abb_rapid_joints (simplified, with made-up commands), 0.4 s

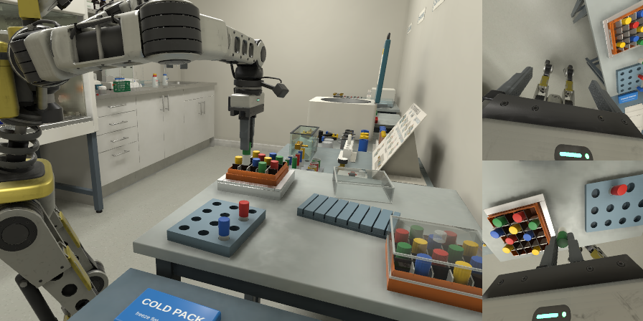R joints 106 60 -107 99 -83 86 -91, 450 -312 148, -1 0 -100, -78 -63 1, 20. L joints 119 17 -89 88 117 -100 73, 402 27 326, 0 0 -100, 0 -100 0, 110. Torso joints 434. Base. Camera 25 -983 337, 50 82 -28, 86 -51 3
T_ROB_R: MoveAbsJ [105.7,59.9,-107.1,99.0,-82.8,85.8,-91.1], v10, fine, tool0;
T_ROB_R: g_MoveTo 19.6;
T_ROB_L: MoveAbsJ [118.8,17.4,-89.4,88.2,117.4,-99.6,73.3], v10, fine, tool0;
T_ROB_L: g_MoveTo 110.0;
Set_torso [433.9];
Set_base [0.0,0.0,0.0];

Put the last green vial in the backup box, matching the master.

T_ROB_R: MoveAbsJ [103.2,41.5,-106.8,84.5,-79.4,83.1,-87.8], v300, fine, tool0;
T_ROB_R: g_MoveTo 13.5;
T_ROB_L: MoveAbsJ [118.8,17.3,-89.4,88.2,117.4,-99.6,73.4], v10, fine, tool0;
Set_base [0.2,0.0,0.0];
